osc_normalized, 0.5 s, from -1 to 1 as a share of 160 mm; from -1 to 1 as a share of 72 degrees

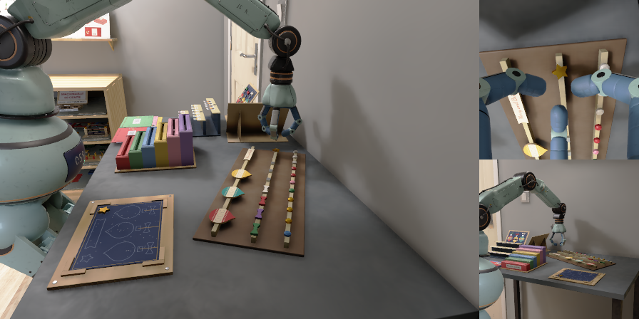R 609 -91 61, 0 0 -100, 52 -85 0, 28, tips 0 -22 133, 19 11 132, -19 11 132. Base. Camera 349 -848 336, 18 90 -40, 98 -19 2

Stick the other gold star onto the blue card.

[0.005, -0.003, -0.126, 0.000, 0.000, 0.000, 0.61, 0.000, 0.000, 0.000, 0.000, 0.000, 0.000, 0.000, 0.000, 0.000, 0.000, 0.000, 0.000]
